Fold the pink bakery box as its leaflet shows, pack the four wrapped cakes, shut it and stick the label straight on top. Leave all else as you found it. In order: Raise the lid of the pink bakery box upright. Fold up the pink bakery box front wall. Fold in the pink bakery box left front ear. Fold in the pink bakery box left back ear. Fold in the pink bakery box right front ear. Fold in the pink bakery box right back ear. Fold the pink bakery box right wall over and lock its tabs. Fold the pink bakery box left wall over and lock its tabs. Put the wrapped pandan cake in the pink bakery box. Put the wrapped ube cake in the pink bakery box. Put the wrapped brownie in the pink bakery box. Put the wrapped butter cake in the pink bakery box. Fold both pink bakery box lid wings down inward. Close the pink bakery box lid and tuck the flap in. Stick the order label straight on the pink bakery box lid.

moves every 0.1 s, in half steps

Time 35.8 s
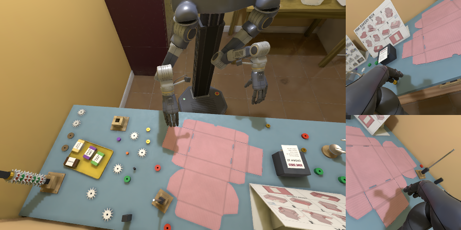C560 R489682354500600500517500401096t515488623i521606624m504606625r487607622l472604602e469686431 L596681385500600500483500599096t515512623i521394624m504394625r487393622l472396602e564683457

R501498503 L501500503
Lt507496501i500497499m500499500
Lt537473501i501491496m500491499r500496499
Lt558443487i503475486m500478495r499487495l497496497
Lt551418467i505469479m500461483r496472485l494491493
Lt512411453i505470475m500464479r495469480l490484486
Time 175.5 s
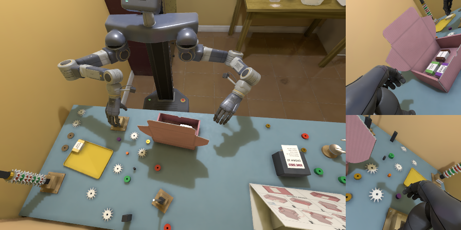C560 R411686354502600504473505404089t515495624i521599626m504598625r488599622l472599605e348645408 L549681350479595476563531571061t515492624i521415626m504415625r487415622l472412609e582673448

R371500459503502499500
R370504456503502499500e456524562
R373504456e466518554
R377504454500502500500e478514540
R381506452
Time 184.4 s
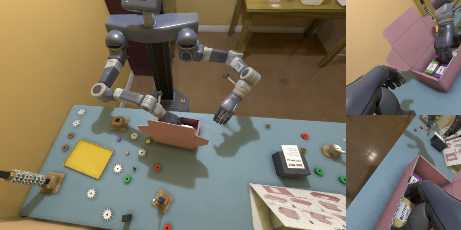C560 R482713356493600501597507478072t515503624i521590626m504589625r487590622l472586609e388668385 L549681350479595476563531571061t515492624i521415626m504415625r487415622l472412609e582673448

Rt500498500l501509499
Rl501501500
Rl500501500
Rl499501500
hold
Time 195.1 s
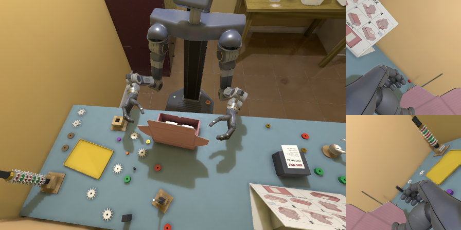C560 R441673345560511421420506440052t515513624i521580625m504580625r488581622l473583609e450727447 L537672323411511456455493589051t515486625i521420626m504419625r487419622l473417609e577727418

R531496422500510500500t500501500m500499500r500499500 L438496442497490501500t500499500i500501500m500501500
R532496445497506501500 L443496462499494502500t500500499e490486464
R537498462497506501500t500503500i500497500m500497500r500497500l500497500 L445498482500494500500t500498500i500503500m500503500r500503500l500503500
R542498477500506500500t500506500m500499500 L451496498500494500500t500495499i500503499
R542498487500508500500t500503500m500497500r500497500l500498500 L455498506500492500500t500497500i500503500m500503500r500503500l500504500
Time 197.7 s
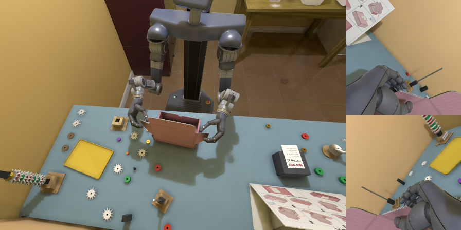C560 R450670337564514425424519438028t515525625i521568625m504568625r488569622l473570609e451723435 L524670320409515462459481589027t515474624i521432625m504432625r487431622l472430609e572723407

hold
L499500502
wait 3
Rt500507499i500496500m500495500r500495500l500495500 L502498504t500495500i500504500m500505500r500506500l500505500
L505498503500502500500
R499498504501498498500t500506500i500496500m500495500r500495500 L505498503t500495500m500505500r500506500l500506500
R500498507t500504500i500496500m500495500r500495500l500495500 L504498505t500496500i500504500m500505500r500506499l500506500
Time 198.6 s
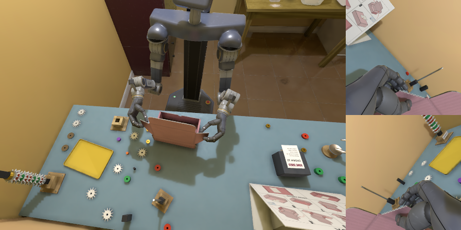C560 R451670337565514425424520438018t515531624i521564625m504564625r488564622l473565609e451723435 L524670320408515462460481590018t515470624i521436625m504437625r487437622l472435609e572723407

R502498508t500503500i500496500m500495500r500495500 L503498507t500496500i500504500m500505500r500506500l501506500
R502498508t500504500i500496500m500495500r500495500l500498500 L502500508500502500500t500496500i500504500m500505500r500506500
R503500509t500499500i500495500m500495500r500494500l500502500 L502500508t500500499i500504500m500505500r500505500l501500500
R503500509t500499500m500495500r500494500l500502500 L500498507500500500500t500501500i500504501m500505500r500506500
R507500512499504502500i500495500m500495500r500494500 L498498511500496500500i500504500m500505500r500501500
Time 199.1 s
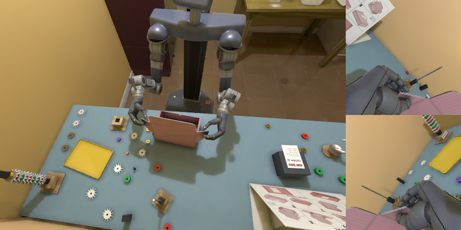C560 R451670339565514425424520438010t515532625i521558625m504556626r487557622l472565609e451724436 L525670322408515463461481590010t515468624i521442625m504444626r487445622l473438610e572723408

R511500512501510503500i500495500m500495500r500500499 L493500517499490497500i500505500m500505500
R520498516501524506500i500495500m500496500 L489500524499476494500i500507500
R527498518502536508500i500495500 L484498528498464492500
R529498517503538509500t501507498i500498499m500499499r500499500 L481498528497462491500t500492498i500502498m500501499r501502499l500501499
R528498512502536508500t501512497i500497498m500498498r500499500l500499500 L481498525498464492500t501487496i500503497m500503498r501503499l500502499
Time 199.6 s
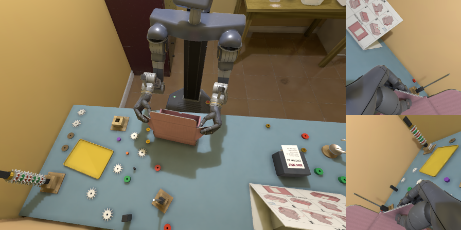C560 R455671343544519412410515458004t515532624i521551625m504552626r487558622l472565609e457725438 L522671327421519442439485578004t515468625i521450626m504449626r487444622l473438610e567725412

R529498507502536508500t502515495i499496497m500497497r500498499 L477498520498464492500t501484495i500503497m500504498
R533498505503536507500t501512496m500495497r501496498 L473498518498464492500t501488496m500506497r500504498l500501500
R536498500503534507500t501510497m501493497r501495498l501498500 L467498517498466492500i499504499
R537498498502530508500t501508498i500495498m501492497r501496499l500499500 L466498515497470493500t501491497m501508496
R528498497501518506500i500494498r500498499 L474500509498482496500i499506498r500502500
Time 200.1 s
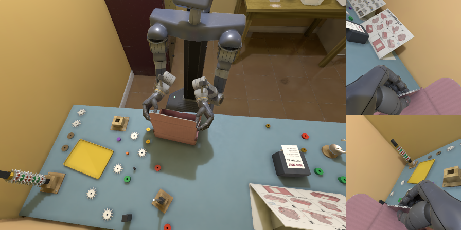C560 R461670344511523403401508491000t515539623i520553624m504553625r488555621l473563609e464723433 L518670330446523419416492553000t516462623i521448625m503448625r487447621l473439609e558723409

Ri500493497l500499500 L485500504i500507497
Rt500507497
Rr500501501 L491500503500502500500
Rl500499500
Lt499492497r500501500
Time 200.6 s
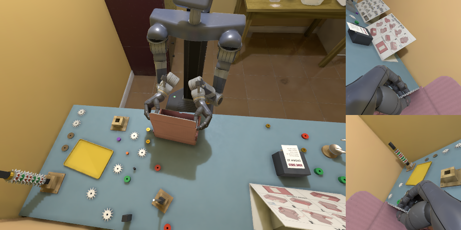C560 R461670343508523403400507494000t516538623i521552624m504553625r488555621l473562609e465723432 L517670330450523417414493550000t516463623i521448625m504448625r487447621l473439609e556722408

R511498502 L491500506
R513502516498498499500 L495504518
R515508532 L499508533500504500500
R516512537 L500512539500506500500r500502499
R515514534 L500516539502506501500
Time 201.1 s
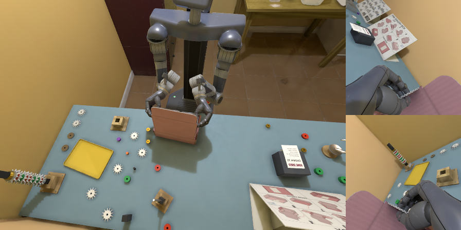C560 R463672349508522403400508494000t516538623i521552624m504553625r488555621l473562609e466725436 L518672336449522417414493551000t515463623i521449624m504448626r487448621l473439609e558725412

R517520533 L500520536503508499500
R515522532501494498500 L499524533503508499500
R514526529501492498500t499508498r500499500l500499500 L500528532502508501500
R514530529501492498500 L499532531502508501500
R514534526503492499500 L498534528503508499500
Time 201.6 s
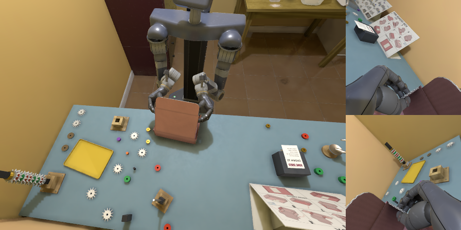C560 R465677359511521403401509491000t515537623i521552624m504553626r488555621l473561609e465729448 L521677345445521420417492555000t515463623i521449624m504448626r487449621l473439609e563729424

R512536522503492499500 L498536525503508499500
R511538519503492499500 L497538522503508499500
R512538518501492498500 L497536519503508499500
R511524509 L496524514t502491497
R509512501
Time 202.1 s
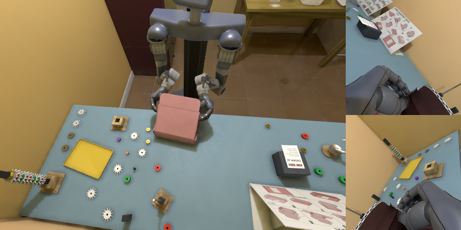C560 R466684364515521403401509487000t513537624i521552624m504553626r488554621l473561609e464732462 L522685350441522422419491558000t514464623i521449624m504448626r487449621l473439609e568732438

hold
hold
R504504486t502508497m500492495r500499500l500499500 L489504488
R502504472 L485504476
R501506467 L486504471
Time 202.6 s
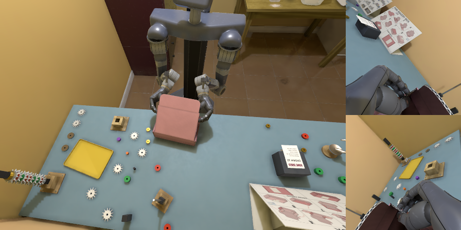C560 R465685362515521403401509487001t514537623i521552624m504553625r488554621l473560609e464731460 L521685348441522422419491558000t514464623i521449624m504448626r487449621l473439609e568731436

R500504471 L486504474
R502504482 L488502485t503491498
L491502496
R507504497
R507504497503498499500
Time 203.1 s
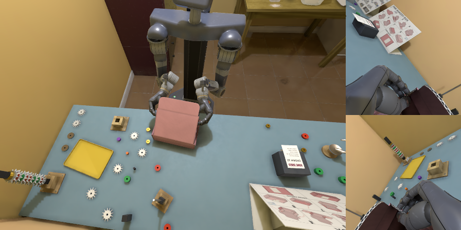C560 R465685358515521403401509487001t514536623i521551624m503553625r488554621l473560609e464731458 L521685344441522422419491558001t515464624i521449624m504448626r487449621l473439609e567731433

Li499508496
hold
Rt502507498i499496499m501495498r500499500
Rt501502499i500499499m500498499r500499500
Rt500499500i500501500m500501500r500501500l500501500
Rt500498500i500502500m500502500r500503500l500503500
Rt500496500i500503500m500503500r500505500l500504500
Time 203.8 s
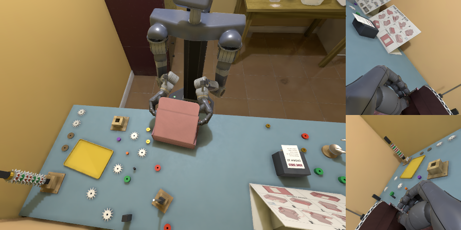C560 R465685358515522404401510487004t514535623i521554624m503555625r488554621l473561609e464731457 L521685344441522422419491558001t515464624i521449624m504448626r487449621l473439609e567731433

Rt500495500i500503500m500504500r500505500l500505500
Rt500487500i500515500m500516500r500511500l500510500
Rt500480501i500522501m500527499r500520500l500514501
Rt501483501i499525500m501526498l500515500
Ri500516500m501513499r500512500l500511500
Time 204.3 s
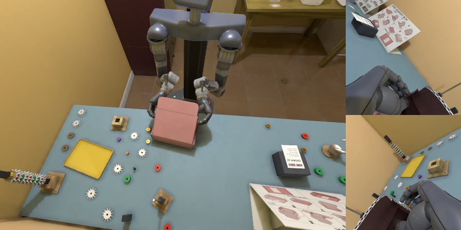C560 R465685357516522404401510486046t514517624i521576625m504580625r488574621l473577610e464731457 L520685344441522423420491559000t515464624i521450623m504448625r487449621l473439609e566731433

Ri500505500m500501500r500507500
Rt500499500i500499501m500496501
Lt504490497i499506498
R501498503i500498500
R502496508
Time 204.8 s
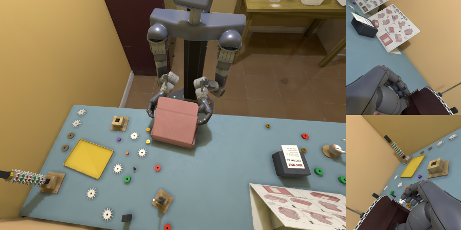C560 R465685358516522404401510486053t515513624i521581626m504580625r488580621l473583610e464731457 L520685344441522423420491559000t515464624i521450624m504448625r487449621l473439609e566731433

R506490531503498502500
R510484553508498506500i500501500r500501500l500501500
R504480558512496508500
R490480554516490508500t500497500i500504500m500504500r500504500l500504500
R466484540520480506500
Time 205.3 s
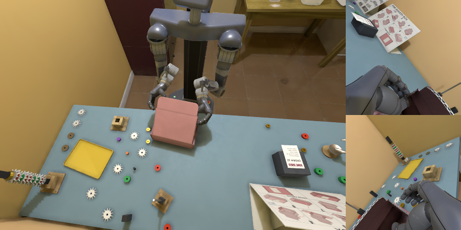C560 R466681370519532407402506482053t515513624i521581625m504581625r488582621l473584610e464731458 L520685344441522423420491559000t516465624i521450624m504449625r487449621l473439609e566731433

R443486524524470504500t500497500
R437486511523464506500t500494500i500505500m500505500r500505500l500502500
R441486499518458512500
R443488488513456516500t500497500i500503500r500503500l500503499
R444488472508450520500t500493500i500507500m500507500r500507500l500507497
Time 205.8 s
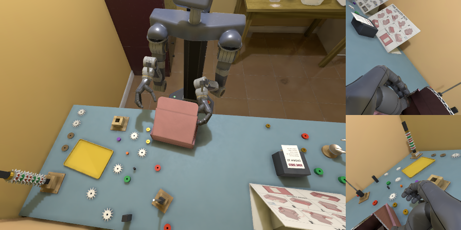C560 R450679372544550426413504451066t515506624i521587625m504588625r488588621l473589609e457728444 L520685344441522423420491559000t516465624i521450624m504449625r487449621l473439609e566731433

R448488463506448521500
R468490476501466513500 Lt502490497r501502499
hold
R503498502
hold
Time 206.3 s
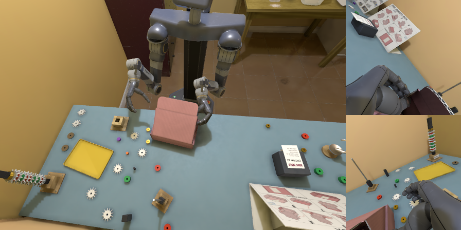C560 R443677367556557440428497431078t515500624i521594625m504594625r488594621l473592608e449723436 L519685344441522423420491559000t516465624i521450624m504449625r488449620l473439609e566731433

Lr500501500
hold
R503500499
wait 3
R502498501
R502492501e505494496 L501502503
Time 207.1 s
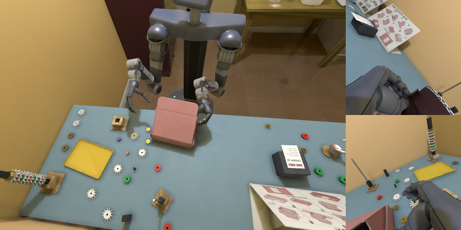C560 R443677367556557439428497431079t515500624i521594625m504594625r488594621l473592608e449723437 L519685344441523423420491559000t516465624i521450624m504449625r488449621l473439609e566731433

R502486501e505488496 Le508490513
R502480501e503482499 Le511484519
R501476503e502476501 L502502501e509478526
R501472503e502472501 Le509474533
R501468503e501468503 Le510468536
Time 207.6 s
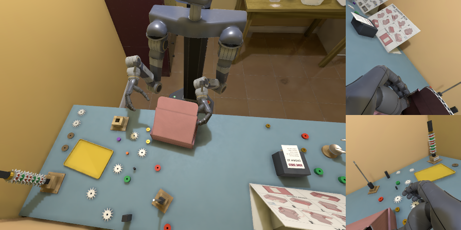C560 R443672367556557439428497431079t515500624i521594625m504594625r488594621l473592608e450718436 L519685344441523423420491559000t516465624i521450624m504449625r488449621l473439609e569726439

R502462501e499464502 Le510464536
R502460501e500462500 Le509460537
R502460501e500460500 Le510458536
R502458501e500460500 Le509458533
R501458503e500460500 Lt501489497i499505498m500505497r500502499e508458532
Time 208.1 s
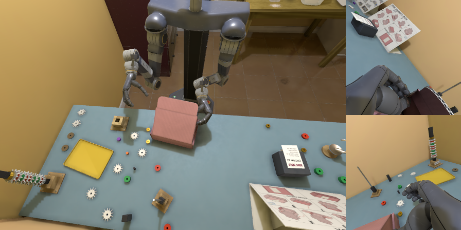C560 R444661367556557439428497431079t515500624i521594625m504594625r488594621l473592608e450707436 L519685344441523423420491559000t516465624i521450624m504449625r488449621l473439609e571715448

R501460503e502460501 Le505458528
R502462501e502462501 Le505458525
R502464501e502466501 Le504462522
R502470501e502470501 Le503466517
R500474500e500474500 Le503472514
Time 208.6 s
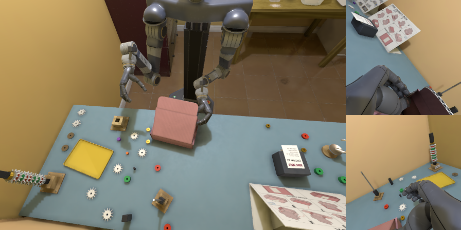C560 R444651367556557439428497431079t515500624i521594625m504594625r488594621l473592608e450697436 L519685344441522423420491559000t515465624i520450624m504449625r488450621l473439609e573704455

R500478500e500480500 L500500500e502478508
R501484503e500486500 Le501484506
R501490503e500492500
L502500501
R502498501
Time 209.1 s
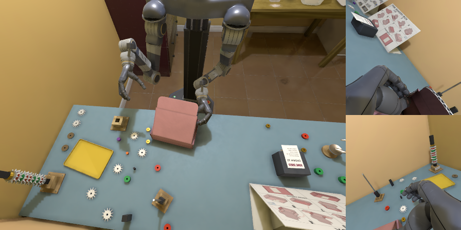C560 R443647367556557439428497431079t515500624i521594625m504594625r488594621l473592608e450693436 L519685344441522423420491559000t515465624i520450624m504449625r488450621l473439609e573700456

hold
hold
R539488502509488523500
R575478507519476544500
R573480506518478541500
R555488503513484531500
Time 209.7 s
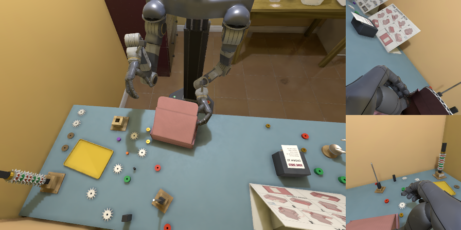C560 R455645368547574452439489422079t515500624i521594625m504594625r488594621l473592608e447687426 L519685344441522423420491559000t515465624i520450624m504449625r488450621l473439609e573700456

R549492502511484527500e462464470
R552492501511484527500e411448482
R559494501514482526500e384420483
R568498502517480528500e396396472
R579504500523478530500e429376455
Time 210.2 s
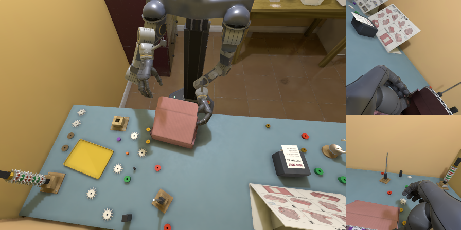C560 R470644369531590470456485411079t515500624i521594625m504594625r488594621l473592608e426668418 L519685344441523423420491559000t515465624i520450624m504449625r488450621l473439609e573700456

R599512492534472532500e470358434
R613518486545468533500e516358422 Lt500489497m501504499
R608526486548468529500e546380432
R594532489542472521500e551408452
R563534496525482509500e530446477
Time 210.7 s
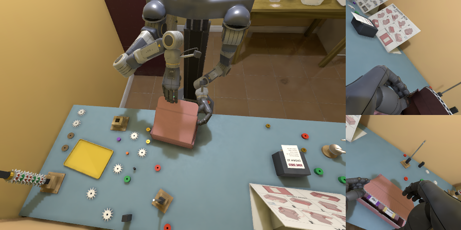C560 R495652367506599512482513402079t515500624i521594625m504594625r488594621l473592608e430634401 L520685344441523423420491559000t515465624i520450624m504449625r488450621l473439609e573700456

R532536507509492501500e502478497
R513540521e488490507
R505538525497500498500e478492512
R502522516
hold
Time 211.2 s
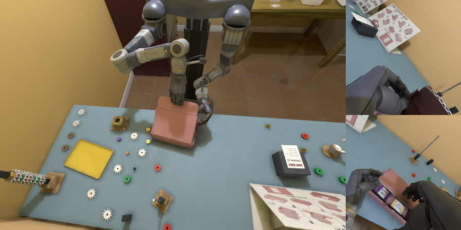C560 R499661371504599515485515402079t515500624i521594625m504594625r488594621l473592608e428630402 L519685344441523423420491559000t515465624i520450624m505449626r488450621l473439609e573700456

hold
R501498503
hold
Lt501493498i500503499m500503499
Lt500498500i500501500m500501500r500501500
Lt500501500i500499500m500499500r500499500l500499500
Lt500502500i500498500m500498500r500497500l500497500
Lt500503500i500496500m500496500r500496500l500496500
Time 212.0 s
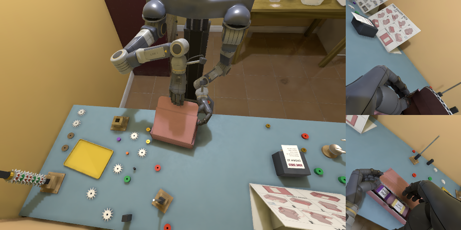C560 R500661371504599515485516402079t515500624i521594625m504594625r488594621l473592608e428630402 L520685344441523423420491559003t515467625i520449624m504448626r487449621l472438609e573700456

Lt500504500i500494500m500494500r500494500l500495500
L501498503499500502500t500512500i500485501m500488499r500488500l500489500
Lt500519500i500479501m500478500r500478501l501483501
Li501479501m500483500l500485500
Lt500509500i501485501m500485500
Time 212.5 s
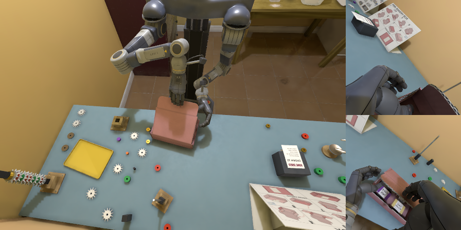C560 R499661371504599515485516402079t515500624i521594625m504594625r488594621l473592608e428630402 L519686344440522423420491559041t515484625i520428625m504427626r487427622l473421610e573700457

Li501492500r500492500l500497499
Li500497500
Ll500499500
hold
hold
Ri500500501 L501496503
